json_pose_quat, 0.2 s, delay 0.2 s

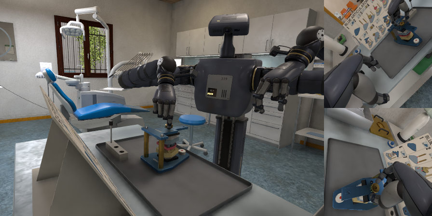R 504 -1 143, 1 1 -100, 79 61 1, 16, tips 16 25 124, 16 68 125, 7 45 69, -10 41 63, -22 41 56. L 389 279 227, 0 0 -100, -87 50 0, 68, tips 15 -5 125, 24 -88 125, 6 -88 126, -10 -40 66, -22 -39 59. Camera 1031 389 330, -76 -61 -20, -63 77 3
{"right": {"position": [0.504, -0.001, 0.143], "rotation": [0.001, 0.443, 0.897, 0.004], "gripper": 0.016, "thumb": [0.016, 0.025, 0.124], "index": [0.016, 0.068, 0.125], "middle": [0.007, 0.045, 0.069], "ring": [-0.010, 0.041, 0.063], "little": [-0.022, 0.041, 0.056]}, "left": {"position": [0.389, 0.279, 0.227], "rotation": [0.001, -0.501, 0.866, 0.002], "gripper": 0.068, "thumb": [0.015, -0.005, 0.125], "index": [0.024, -0.088, 0.125], "middle": [0.006, -0.088, 0.126], "ring": [-0.010, -0.040, 0.066], "little": [-0.022, -0.039, 0.059]}}

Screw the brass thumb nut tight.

{"right": {"position": [0.504, -0.001, 0.144], "gripper": 0.001, "thumb": [0.003, 0.038, 0.124], "index": [0.029, 0.056, 0.124], "middle": [0.007, 0.045, 0.068], "little": [-0.021, 0.041, 0.056]}, "left": {"middle": [0.006, -0.089, 0.126], "little": [-0.021, -0.039, 0.059]}}
